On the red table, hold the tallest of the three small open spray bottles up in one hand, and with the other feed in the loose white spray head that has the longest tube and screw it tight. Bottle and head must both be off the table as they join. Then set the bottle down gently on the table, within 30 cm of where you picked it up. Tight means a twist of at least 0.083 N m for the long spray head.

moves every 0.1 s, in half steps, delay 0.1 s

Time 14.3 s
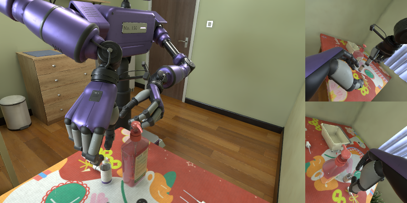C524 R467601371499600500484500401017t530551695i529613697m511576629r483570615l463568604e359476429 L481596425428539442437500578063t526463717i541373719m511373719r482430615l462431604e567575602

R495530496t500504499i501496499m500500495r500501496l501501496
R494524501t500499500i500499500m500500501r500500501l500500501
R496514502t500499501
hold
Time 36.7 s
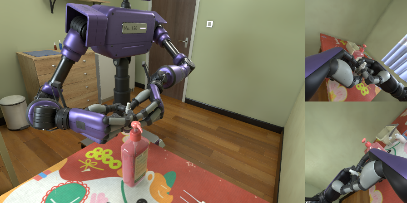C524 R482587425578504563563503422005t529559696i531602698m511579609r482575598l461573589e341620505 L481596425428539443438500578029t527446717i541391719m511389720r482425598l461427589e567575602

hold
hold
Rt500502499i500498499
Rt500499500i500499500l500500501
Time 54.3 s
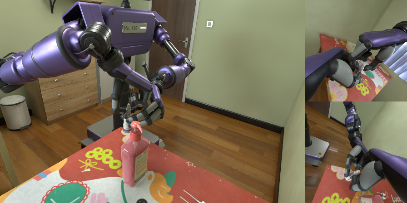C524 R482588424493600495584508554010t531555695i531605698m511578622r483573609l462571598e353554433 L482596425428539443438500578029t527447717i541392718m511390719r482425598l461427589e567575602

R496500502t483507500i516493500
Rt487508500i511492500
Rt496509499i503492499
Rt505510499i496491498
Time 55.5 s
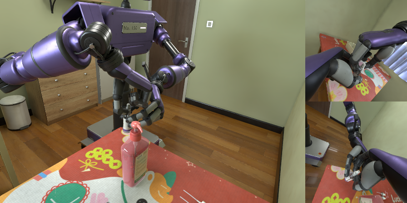C524 R482588424493600495584508554001t520561696i541599699m511578622r483573609l462571598e353554433 L481596425428539443438500579029t527447717i541392718m511390719r482425598l461427589e567575602

Rt510509496i495491495
Rt509510496
Rt503499499i498501499
Rt502496499i499504499
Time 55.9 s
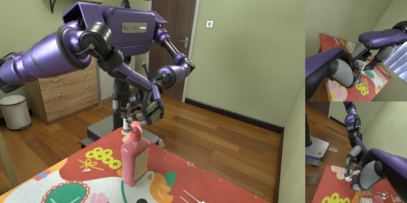C524 R482588424493600495584508554004t530559696i531601699m511578622r483573609l462571598e353554433 L481595425428539443438500579029t526447717i541393718m511390719r482425598l461427589e567575602

Rt500495499i499505499
Rt496497500i504503500
Rt488501500i510499500
Rt483506500i515494500
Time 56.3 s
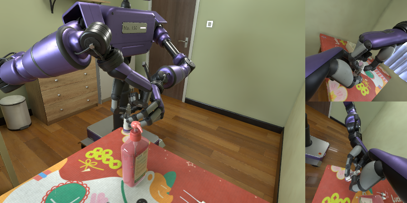C524 R482588424493600495584508554012t530554695i531606698m511578622r483573609l462571598e353554433 L482596425428539443438500579029t526447717i541393718m511390719r482425598l461427589e567575602

Rt485509500i514492500
Rt493508500i507492500
Rt502509499i499491498
Rt507510498i493489496
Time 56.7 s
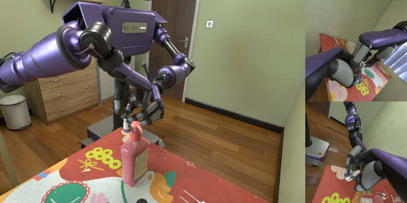C524 R482588424493600495583508554000t512562695i549598698m511578622r483573609l462571598e353554433 L481596425428539443438500579029t526447717i541393718m511390719r482425598l461427589e567575602

Rt509507499
Rt509506499
Rt509505498i494493496
Rt510505497i493493495
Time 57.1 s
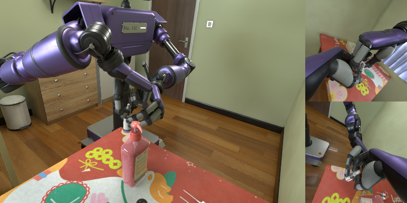C524 R482588424493600495584508554000t515565696i546596698m511578622r483573609l462571598e353554433 L481596425428539443438500579029t527447717i541392718m511390719r482425598l461427589e567575602

Rt511505497i492493495
Rt512507496i493493495
Rt511508496i493492495
Rt511509496i495492495
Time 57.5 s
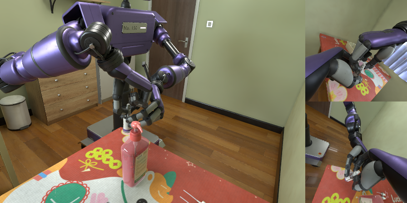C524 R482588424493600495584508554002t522560696i538600699m511578622r483573609l462571598e353554433 L481596425428539443438500579029t527447717i541392718m511390719r482425598l461427589e567575602

Rt509510496
Rt504500499i498500499
Rt503497500i499503500
Rt502495500i499505500
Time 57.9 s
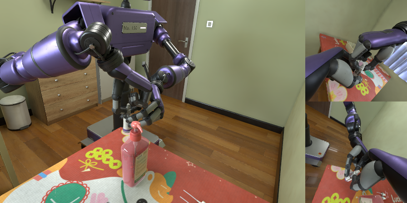C524 R482588424493600495584508554005t529559696i531602698m511578622r483573609l462571598e353555433 L481595425428539443438500579029t526447717i541393718m511390719r482425598l461427589e567575602

Rt499496499i501503499
R494500501t491499499i507500499
Rt485504500i514496500
Rt483508500i515493500 L496498502
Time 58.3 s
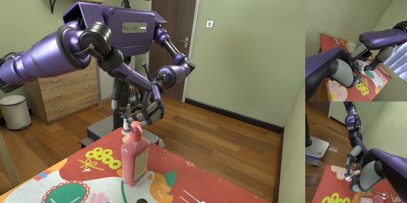C524 R482588424493600495584508554011t528554695i533606698m511578622r483573609l462571598e353554433 L482596425428539443438500579029t526447717i541392718m511390719r482425598l461427589e567575602

Rt489508500i510492500
Rt498509499i501492498
Rt506510498i495490497
Rt508510498i493489496
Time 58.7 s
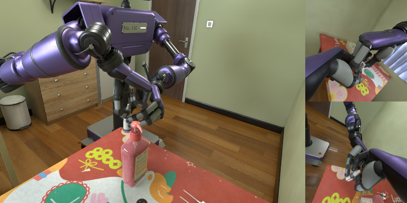C524 R481588424493600495584508554000t512564695i548597698m511578622r483573609l462571598e353554433 L481596425428539443438500579029t527447717i541392718m511390719r482425598l461427589e567575602

R497498500t509506499i495492497
Ri495493496
Rt510505498i494493496
Rt511505497i493494495
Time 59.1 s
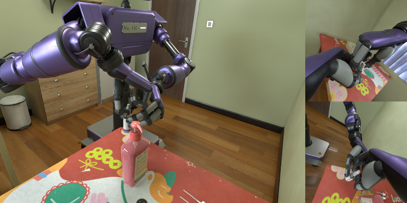C524 R482588424493600495584508554000t515566696i545596698m511578622r483573609l462571598e353554433 L481596425428539443438500578029t527447717i541392718m511390719r482425598l461427589e567575602

Rt513505497i493494495
Rt514506496i493493495
Rt515507497i494492496
Rt514508497i495492496
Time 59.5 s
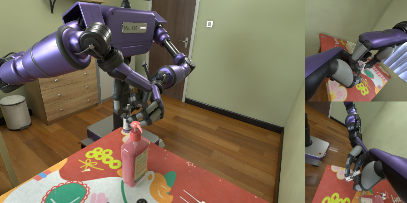C524 R482588424493600495583508555001t519561696i537600698m511578622r483573609l462571598e353554433 L481595425427539443438500579029t527447717i541392718m511390719r482425598l461427589e567574602

Rt513509496
Rt510507497i500493497
Rt505500499i500500499 Li499510497m498515494
Rt504494500i499506500
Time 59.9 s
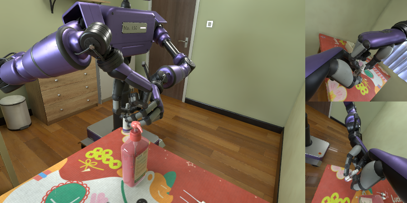C524 R482588424493600495583508555002t527561695i531600698m511578621r483573609l462571598e353555433 L481595425427539443439501579029t525447718i541394718m512390719r482425598l461427589e567574602

Rt504494500i499506500
hold
Rt499498500
Ri501501500
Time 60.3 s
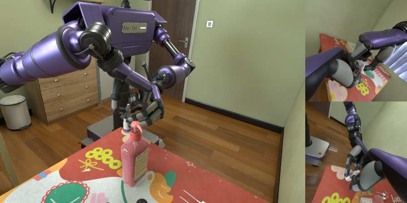C524 R482588424493600495584508554011t531555695i530606698m511578622r483573609l462571598e353554433 L481596425428539443438500579029t526447718i542393718m510390719r482425598l461427589e567575602

Rt500501500i500501500
Rt500501500m500499503r500499501
Rt499502500i499502500m500498507r500500504l501498505
Rl501497505
Rt499506500i500495500m499500505r500498506l501498505
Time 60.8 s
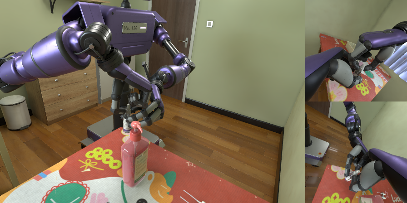C524 R482588424493600495584508554011t530555695i530607698m511576625r483572610l462570599e353554433 L481596425428539443438500579029t526447718i542393718m510390719r482425598l461427589e567575602

Ri500495500
Ri500495500
Rt500499500i500498499
Rt501506498i501491496m500500497r500501496l500501497
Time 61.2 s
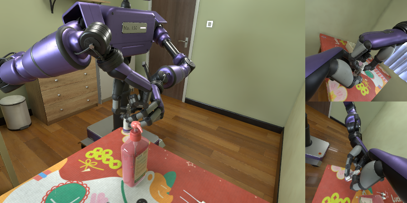C524 R482588424493600495584508554005t529559696i530605699m511576629r483570616l463568604e353554433 L481596425428539443438500579029t526447718i542393718m510390719r482425598l461427589e567575602

Rt502514494i503484492m500499494r500500495l501501495
Rt502518493i503481491r500500495
Rm500500494r500500495l501501496
Rt502518494i503482492m500500494r500500495l501501496
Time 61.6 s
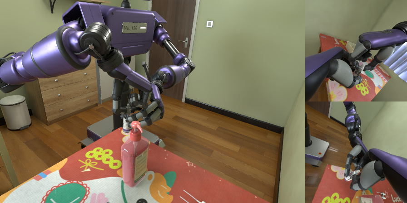C524 R482588424493600495584508554002t529560695i531602697m511575624r483570611l463569600e353554433 L481595425428539443438500579029t526447718i542393718m510390719r482425598l461427589e567575602

Ri503483492m500500495r499501495l501501496
Rt502513495i503487494m500500495r499501495l500501496
R496498502500502500500t502509497i502491496m500500495r499501495l500501496
R496498502498510499500t501507498i501492497m500500495r500501495l500501496 Li498511496m500513495
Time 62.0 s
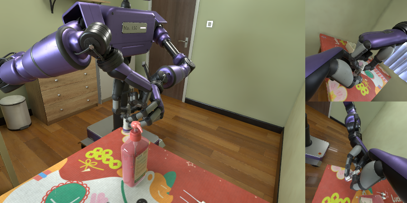C524 R482588424493600495584508554002t529560695i531602697m511575617r483571605l463571594e353554433 L481595425428539443438500578029t526447718i542393718m510390719r482425598l461427589e567575602

R496498502498516499500t501509497i501491496m500501496r500501496l500501496
R496498502498518499500t502511496i502489495m500502497r500502497l500501497
R494498501500518497500t502513495i502487494m500502498r499502498l500501498
R494498501500518497500t503515494i503485493m500503498r499503499
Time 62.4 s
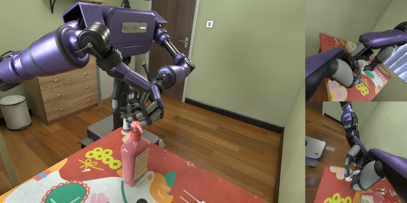C524 R482588424493600495589509546003t528560695i531603698m511576611r483572599l462572590e349553434 L481595425428539443438500579029t526447718i542393718m511390719r482425598l461427589e567575602

R494498501498516499500t504517494i503483492m500502499r499503499
R496498502498512499500t504518493i503482491
R497498500498508499500t505518493
R494498501498506499500
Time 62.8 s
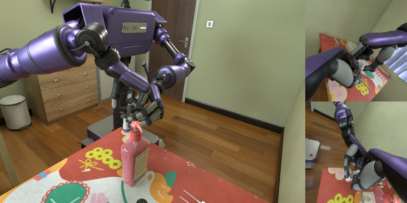C524 R482588424493600495593508535004t527560695i531602697m511579610r482575598l461573589e345551435 L481595425428539443438500579029t526447718i542393718m511390719r482425598l461427589e567574602

R494498501498506499500
R494498501498508499500
R494498501500508500500
R494498501500512500500
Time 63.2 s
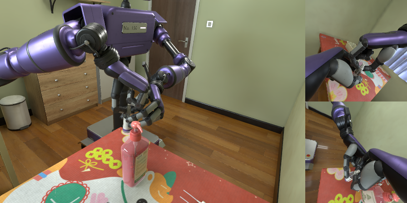C524 R482588424493600495595508530004t527561695i531602697m511579610r482575598l461573589e343550435 L481595425427539443438500579029t526447717i542393718m511390719r482425598l461427589e568574602

R496498502500500500500 L499498502500500500500
hold
hold
hold
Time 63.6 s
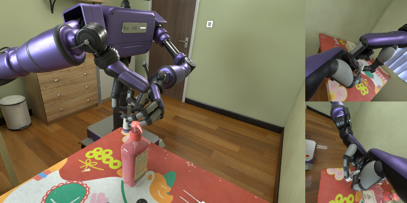C524 R482588424493600495595508530004t526561695i531602697m511579610r482575598l461573589e343550435 L481595425427539444439500579029t526447717i542393718m511390719r482425598l461427589e568574602

hold
Rt507517494i503484493
Rt503508498i501492497
Rt499500500i500499500l500500501
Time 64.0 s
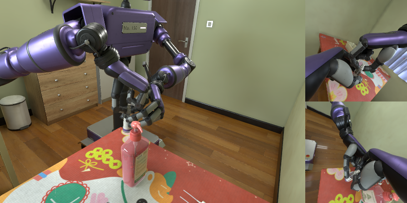C524 R482588424493600495595508530004t527560695i531602697m511579610r482575598l461573589e343550435 L481595425427539443439500579029t526447717i542393718m511390719r482425598l461427589e568574602

Rt500498500i500501500l500500501
Rt501498499i500503499l501500500
Rt501497500i500504499l501500500
Rt502493502i499508500m500498506r500497504l501498503
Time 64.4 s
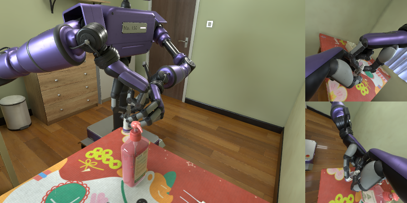C524 R482588424493600495595508529008t526558695i531605697m511579610r482575598l461573589e343550435 L481595425427539443439500579029t526447717i542393718m511390719r482425598l461427589e568574602

Rt502494501m500497512r501496506l501498504
Rt502497500m500497513r501495507l501497509
Rm500500511r501498510l501499506
Rt501502500i500499500m500500508l500499503
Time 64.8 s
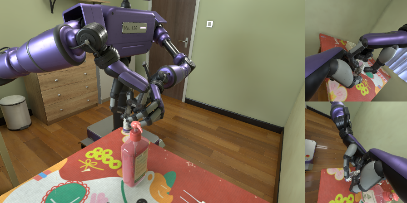C524 R482588424493600495595508529016t528552696i530612698m511576623r483570606l462570596e343550435 L481595425427539443438500579029t526447717i542393718m511390719r482425598l461427589e568574602

R496492502t500494500i499506500m500500504r499501506l501500503 L498506503
R498480503m500500503r499500504 L496520502
R498460503r499500503l501500503 L496534499501496498500
R499444504r500500502l500500503 L494538501505492496500
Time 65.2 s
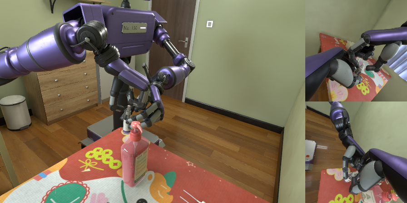C524 R482586424493600495595508529024t528547696i529618698m511576629r483570614l462570600e344549435 L481598425428539443438500579029t526447717i542393718m511390719r482425598l461427589e567575602

R491434499 L494540501509486494500e472520494
R477434488l501499502 L492544501511482491500e468510486
R461448476l501499502 L490544500509484492500e479496482
R451466469 L491536499505492496500e489490485
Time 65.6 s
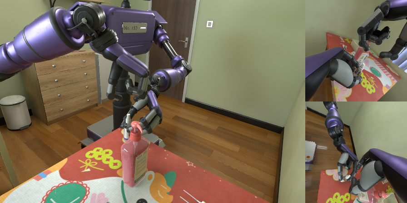C524 R480572423493600494595508529025t528546696i529618698m511576629r483570615l462569603e346545432 L481608425435546439431498572029t526447717i542393718m511390719r482425598l461427589e561580601

R452484470 L499526502e496494492
R462492477e511510498 L502510501e501492496
R474498488 L498500503501500498500e504490495
R484502498 L498498503
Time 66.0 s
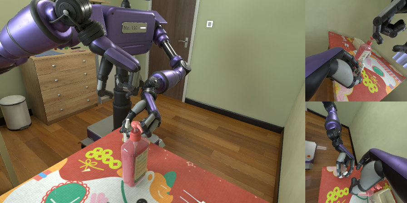C524 R473567417495600495595506529025t528546696i529618698m511576629r483570615l463568604e340540434 L481613424437547438429497570029t526447717i542393718m511390719r482425598l461427589e560580600

hold
R493500502
hold
hold
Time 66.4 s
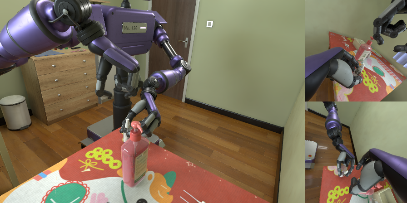C524 R472568417493600495595508529025t528546696i529618698m511576629r483570615l463568604e340541434 L481613424438548438429497570029t526447717i542393718m511390719r482425598l461427589e560580600

hold
R493502502
hold
hold
hold
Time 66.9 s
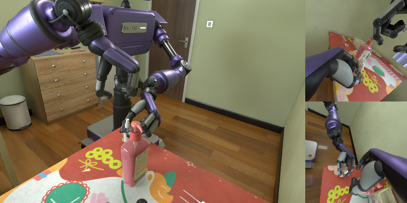C524 R472568416493600495595508529025t528546696i529618698m511576629r483570615l463568604e340541434 L481613424438548439429497570029t526447717i542393718m511390719r482425598l461427589e560579600

R493500502 L499502502497500498500
L499506502495500496500
L499508502
L499506502497500498500
L499506502
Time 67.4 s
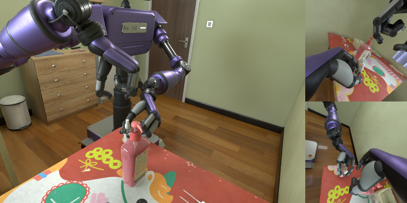C524 R472568416493600495595508529025t528546696i529618698m511576629r483570615l463568604e340541434 L481614424438548438429500570029t526447717i542393718m511390719r482425598l461427589e559581601

L499504502
hold
hold
L497500500t501486496i499506498m500507497
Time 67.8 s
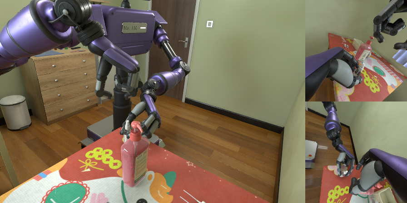C524 R472568416493600495595508529025t528546696i529618698m511576629r483570615l463568604e340541434 L481615424439548437429501570029t527447718i542393718m511390719r482425598l461427589e559582601

Lt499500500i500501500m500501500l500500501
Lt500501500i500499500m500498500l500500501
L498500503t500502500i500497500m500497500l501500500
Lt500503500i500496500m500496500l501500500
